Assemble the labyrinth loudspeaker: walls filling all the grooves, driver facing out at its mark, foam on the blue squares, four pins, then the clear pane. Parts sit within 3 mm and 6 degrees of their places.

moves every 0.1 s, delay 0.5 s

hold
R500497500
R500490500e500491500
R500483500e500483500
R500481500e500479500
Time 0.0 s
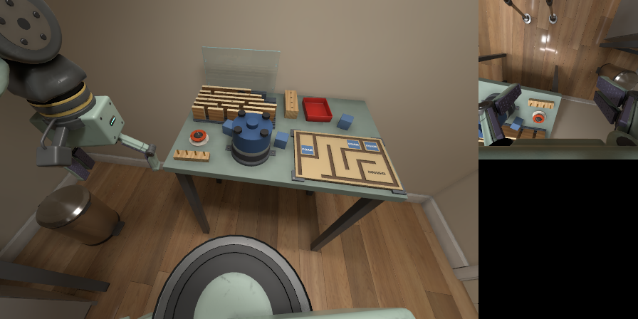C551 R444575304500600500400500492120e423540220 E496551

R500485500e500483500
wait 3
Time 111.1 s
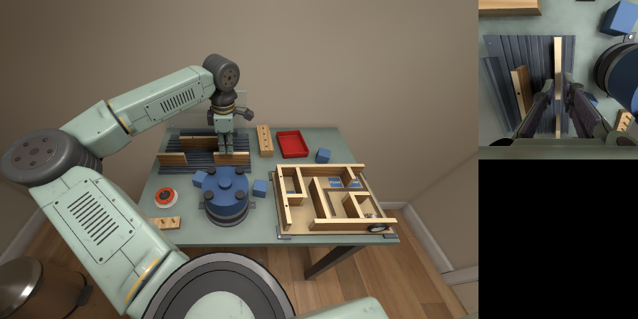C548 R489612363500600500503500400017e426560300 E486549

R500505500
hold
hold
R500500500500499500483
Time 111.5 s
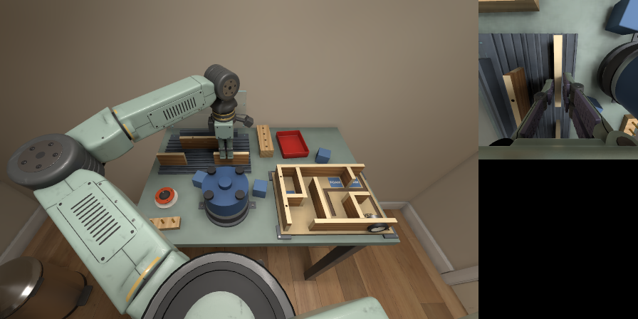C548 R489619363500600500503500400017e425564300 E486549

hold
hold
hold
hold
hold
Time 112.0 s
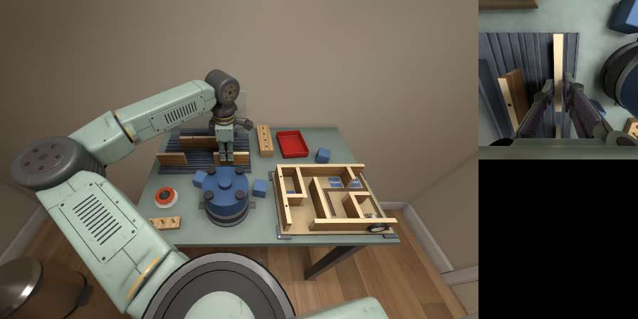C548 R489620363500600500503500400017e425565300 E486549

hold
hold
hold
hold
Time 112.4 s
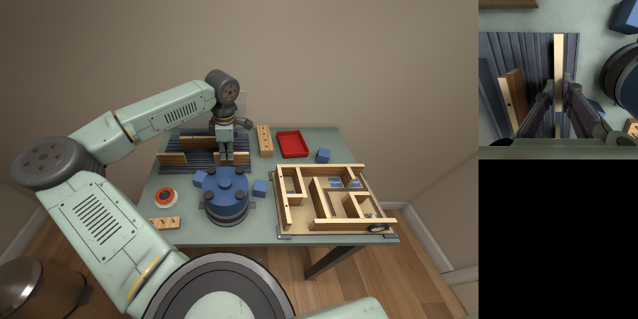C548 R489620363500600500504500400012e425565300 E486549

R500493500
R500485500
R500472500
R502463499
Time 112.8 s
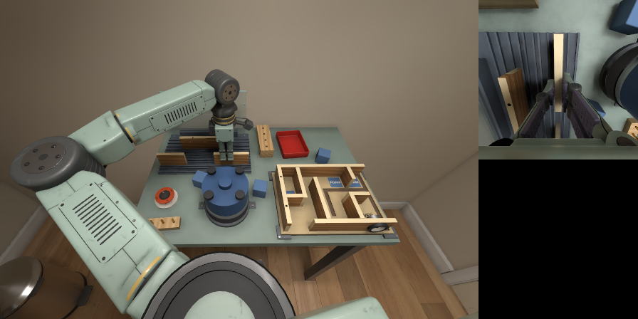C548 R489620363500600500504500400011e425565300 E486549

R511461497
R523464493
R536472489
R547477485500501500500
R553482483
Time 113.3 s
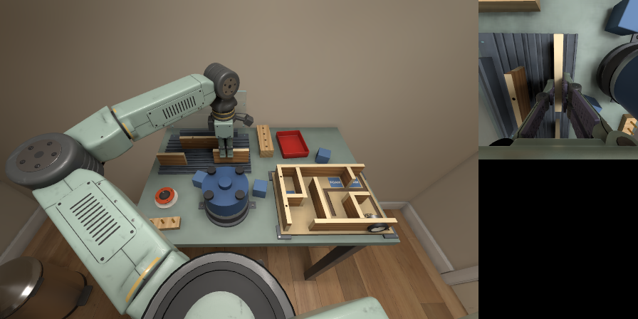C548 R489612363500600500504500400011e426559299 E486549

R555486483
R556488482
R555490482
R555490482
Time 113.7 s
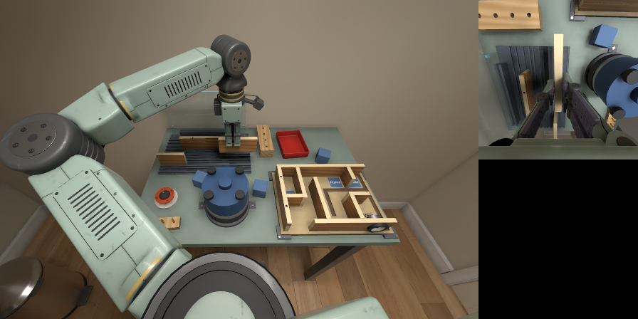C548 R500598359500600500504500400011e432551305 E486549

R556491482
R555494483
R555497483
R555500483e545498519
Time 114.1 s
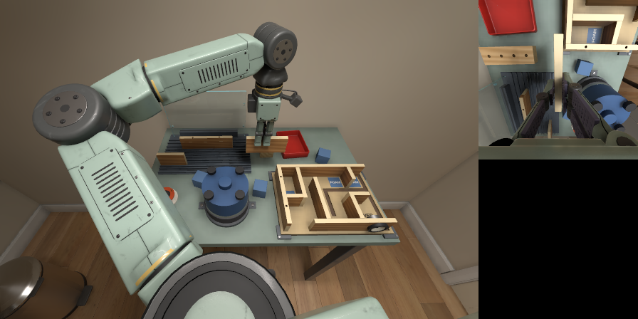C548 R523592353499600500503500400011e445545314 E486549

R555504482e547511522
R556509482e549514521
R554512483e549509515
R548517485
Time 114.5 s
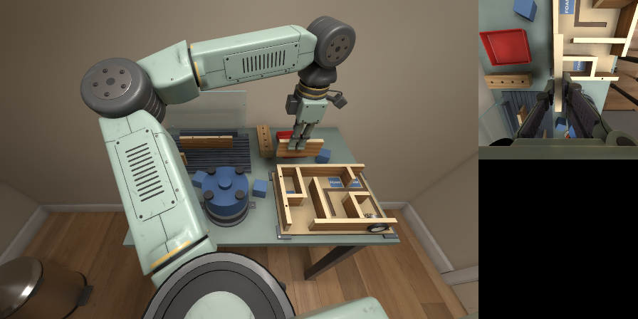C548 R546589346500600500503500400011e462540322 E486549

R543523486
R529530491
R515534496
R504535499
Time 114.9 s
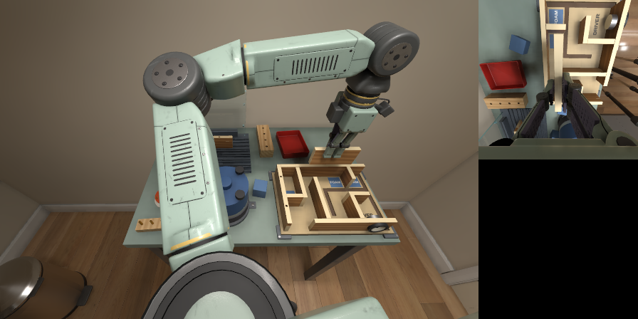C548 R571592338499600499503500400011e482543330 E486549

R500533500
R499525500
R499516500
R500507500
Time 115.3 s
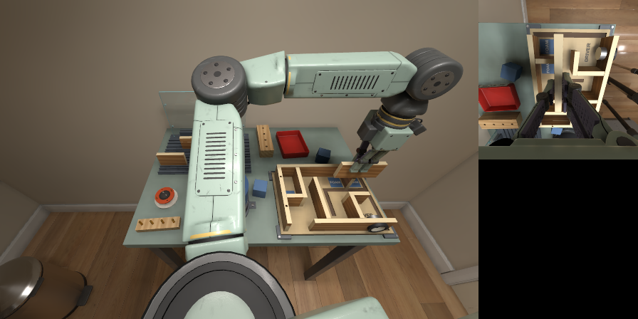C548 R584602334499600500503500400011e494547333 E486549

hold
hold
hold
hold
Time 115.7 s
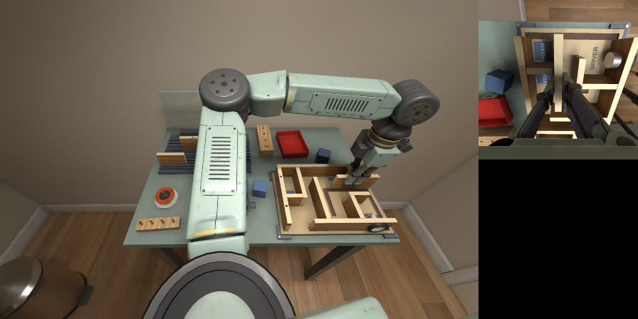C548 R584614334500600500503500400011e494552335 E486549

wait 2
R500505502
R500509503500501500500
R500509503
R500505502
hold
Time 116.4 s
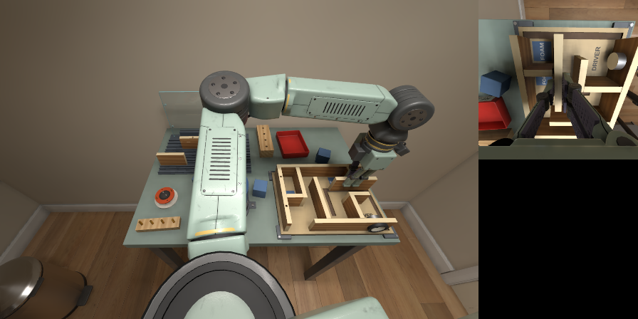C548 R584615334500600500503500400011e494553335 E486549

R500500501
R500500502
hold
R500501501
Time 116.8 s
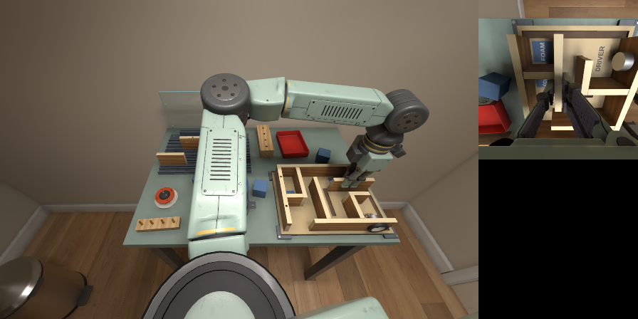C548 R584618335500600500502500400011e494554335 E486549

R500503501
R500504500
R500505500
hold
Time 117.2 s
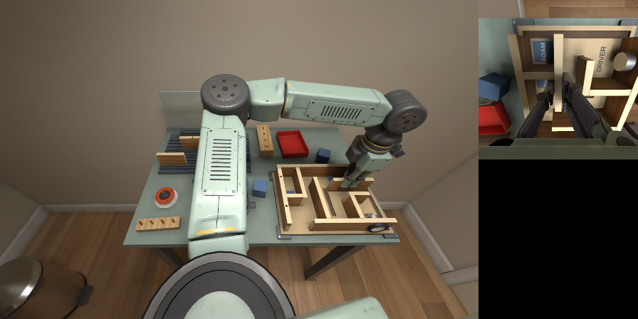C548 R584618335500600499502499400011e494554336 E486549

hold
R500501500501500500510
R500501500500500500505
R500501500500500500500
hold
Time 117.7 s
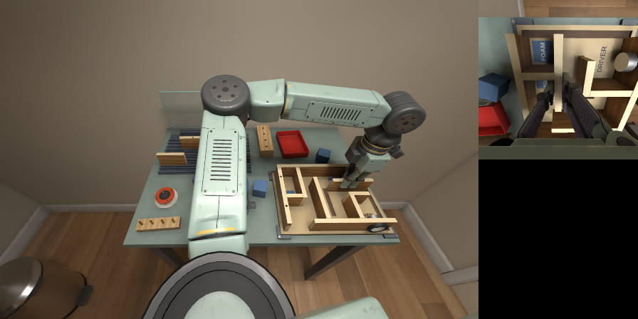C548 R584619335500600500502500400011e494555336 E486549

R500499500
R500494500
R500486500
R499475500
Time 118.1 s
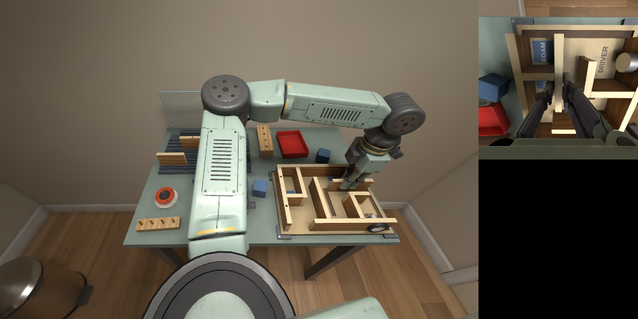C548 R584619335500600500502500400016e494555336 E486549

R495468502
R484466507
R472469513
R460474517
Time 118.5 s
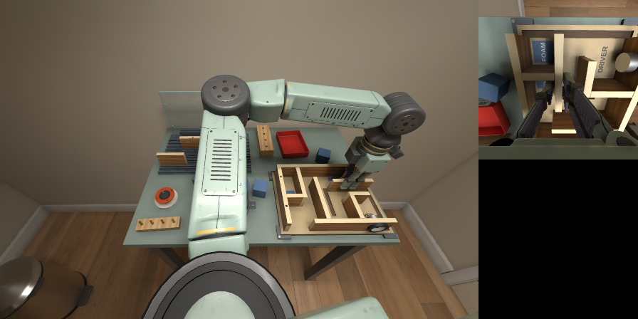C548 R584617335500600500502500400016e494554335 E486549

R453479520
R450485522
R450488522
R449491522
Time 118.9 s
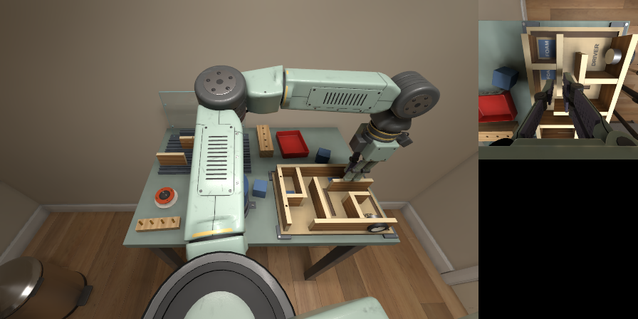C548 R580605337500600500502500400016e488548333 E486549

R448493522
R448496522
R449498523
R448499523
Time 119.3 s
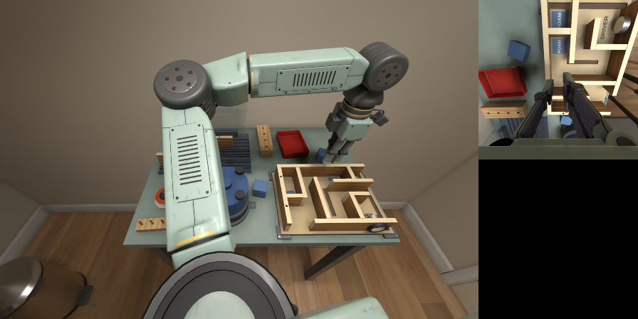C548 R561597345501600500502500400016e470546328 E486549

R448500522
R448502523
R448503523
R448503523
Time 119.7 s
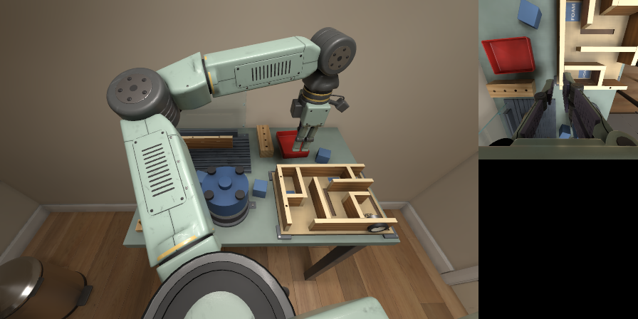C548 R537595355501600500502500400016e454548322 E486549

R449503522
R448504523
R448505522e484497483
R448507522500499501500e487494484
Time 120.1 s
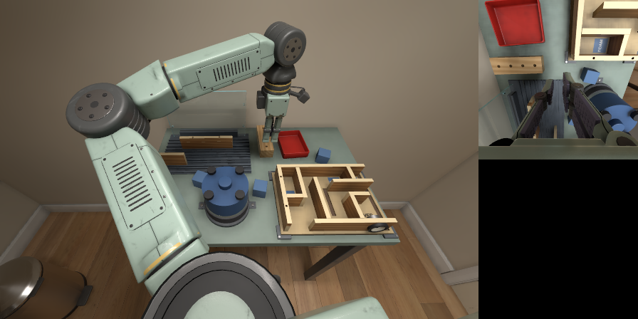C548 R518595363501600500502500400016e442551314 E486549

R448508522
R453513521
R456518519
R467523515
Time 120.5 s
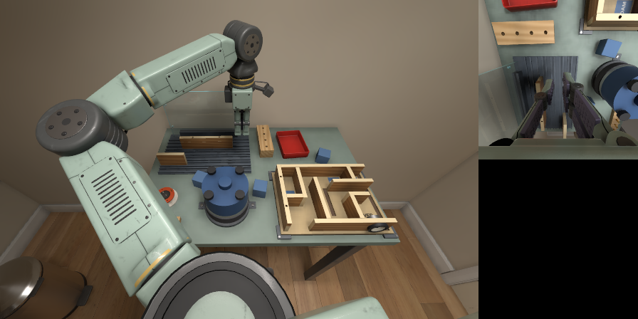C548 R497596372501600500502500400016e434553308 E486549

R479524509
R491520504501500500500
R497514501
R501507500
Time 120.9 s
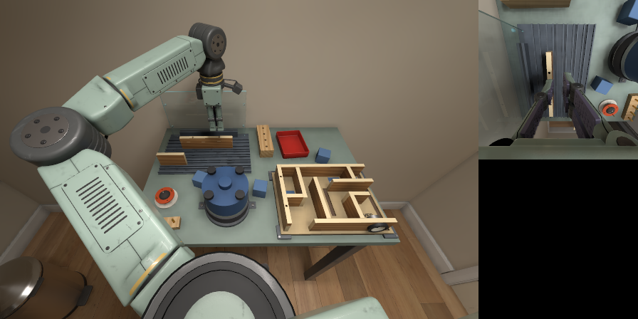C548 R476601380500600499503499400016e430555304 E486549

hold
hold
hold
hold
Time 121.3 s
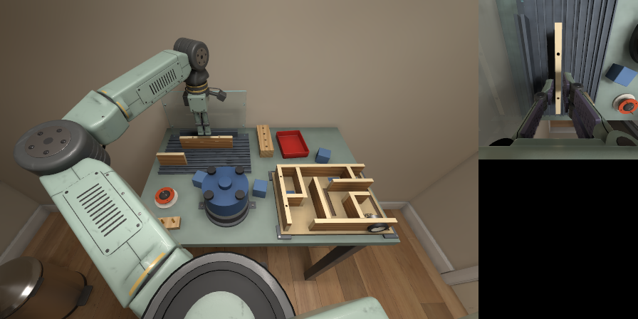C548 R468610383500600500503500400016e428560303 E486549

hold
hold
R500505500
R500511500
R499517499
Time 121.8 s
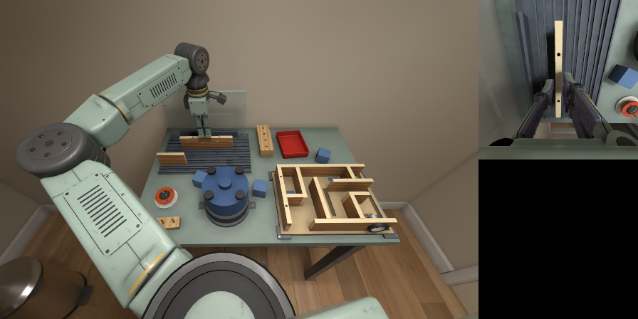C548 R469610383500600500503500400016e428560303 E486549

R499520499
R499518500
R500512501
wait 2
R500500499500500500484
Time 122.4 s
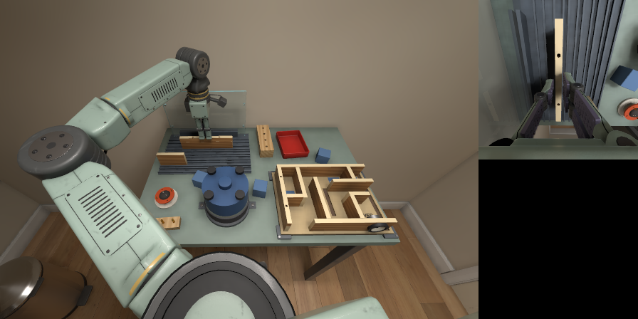C548 R469615383500600500503500400016e427563303 E486549

hold
R500500500
hold
hold
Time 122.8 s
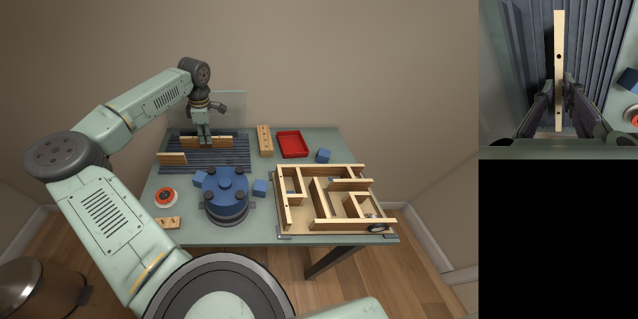C548 R468619383500600500503500400016e427564303 E486549

hold
hold
hold
hold
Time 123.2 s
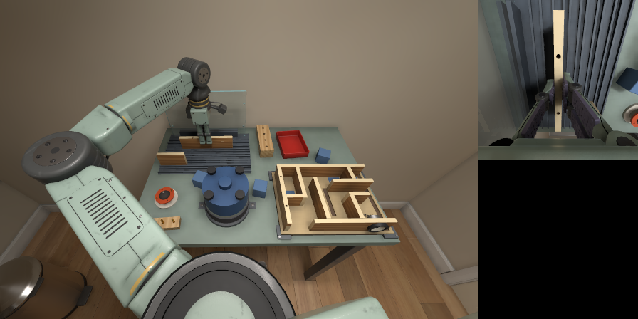C548 R468619383500600500503500400012e427564303 E486549

hold
R500493500
R500485500
R500472500
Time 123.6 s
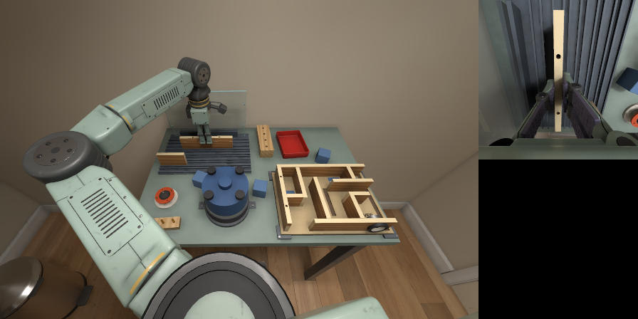C548 R469619383500600500503500400012e427564303 E486549

R502462499500498500500
R511460496500494500500
R522464491500490500500
R536472485500486501500
R546477481500484500500
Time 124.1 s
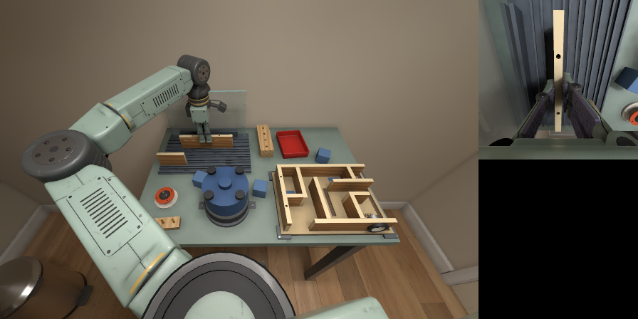C548 R468616383500600500503500400012e428561303 E486549

R552484478500484500500
R554488477499483499500
R555491477499483499500
R554492477500483500500
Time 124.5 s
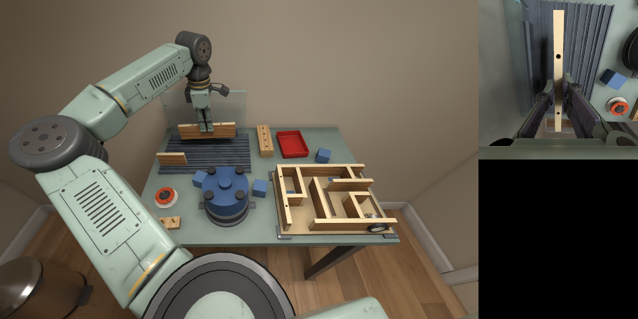C548 R474600381500600500513500401012e431553303 E486549

R554493477500483500500
R555494476500483499500
R555494477500483499500e525495518
R554494477500483500500e527502522
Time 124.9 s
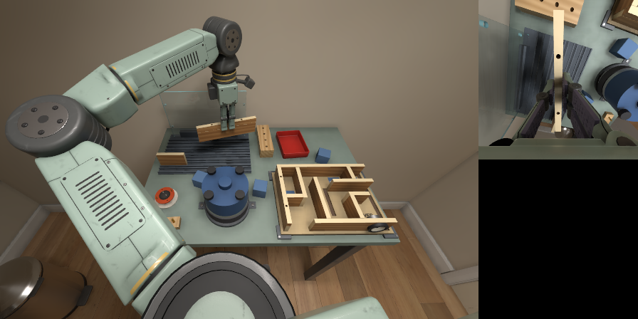C548 R496594372500600500536500407012e436546307 E486549

R555494477499483499500
R554495477499483499500e534497520
R555496477500483500500e537500520
R555497477500483500500e540497518
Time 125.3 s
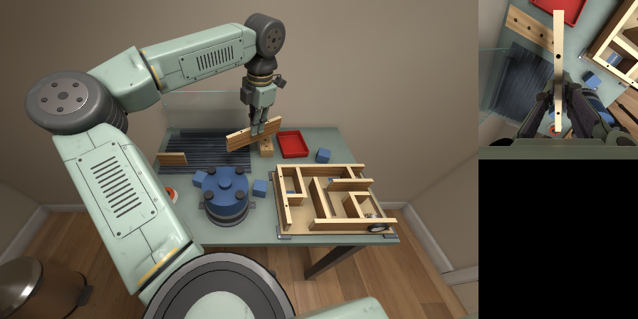C548 R518591363500600501557501418012e446541312 E486549

R554498478500483500500e541500517
R554498477500483499500e543503517
R554501477500484499500e545501513
R554502477500484500500e547497509
